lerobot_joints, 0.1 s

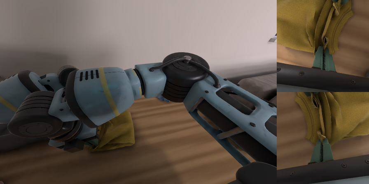R joints 138 -8 -97 89 96 -93 98, 433 94 811, 10 -17 -98, -6 -98 17, 4. L joints 123 27 -81 90 96 -92 -119, 547 84 810, -10 -17 -98, 3 98 -17, 4. Torso joints 254. Base. Head -16 38. Camera 243 -23 1166, 76 -21 -62, -27 -96 0
{"right_j1.pos": 137.6, "right_j2.pos": -7.9, "right_j3.pos": -96.5, "right_j4.pos": 88.8, "right_j5.pos": 96.4, "right_j6.pos": -92.7, "right_j7.pos": 98.2, "right_grip.pos": 3, "left_j1.pos": 122.7, "left_j2.pos": 26.6, "left_j3.pos": -80.8, "left_j4.pos": 89.5, "left_j5.pos": 96.2, "left_j6.pos": -91.7, "left_j7.pos": -119.2, "left_grip.pos": 3, "t1.pos": 253.6, "forward.pos": 0.0, "left.pos": 0.0, "turn_left.pos": 0.0, "pan.pos": -15.7, "tilt.pos": 38.3}

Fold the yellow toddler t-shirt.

{"right_j1.pos": 137.3, "right_j2.pos": -8.3, "right_j3.pos": -97.6, "right_j4.pos": 88.7, "right_j5.pos": 96.1, "right_j6.pos": -91.6, "right_j7.pos": 98.4, "right_grip.pos": 1, "left_j1.pos": 121.9, "left_j2.pos": 27.0, "left_j3.pos": -81.0, "left_j4.pos": 89.9, "left_j5.pos": 95.4, "left_j6.pos": -91.0, "left_j7.pos": -119.3, "left_grip.pos": 0, "t1.pos": 254.0, "forward.pos": 0.0, "left.pos": 0.0, "turn_left.pos": 0.0, "pan.pos": -15.7, "tilt.pos": 38.3}
